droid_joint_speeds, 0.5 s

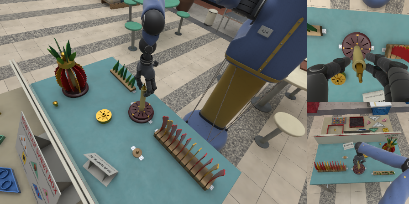R joints 111 50 -124 104 -67 10 58, 755 -370 214, 1 4 -100, 11 99 4, 35, tips 0 -30 177, 15 28 178, -15 29 178. Torso joints 795. Base. Camera 1217 13 813, -55 -36 -76, -67 74 13

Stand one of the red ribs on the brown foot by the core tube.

[0.09, 0.01, 0.05, 0.02, -0.11, 0.07, 0.00, 0.76, 0.000, 0.000, 0.000, 0.000, 0.000, 0.000, 0.000, 0.000, 0.000, 0.000, 0.000, 0.000, 0.000]
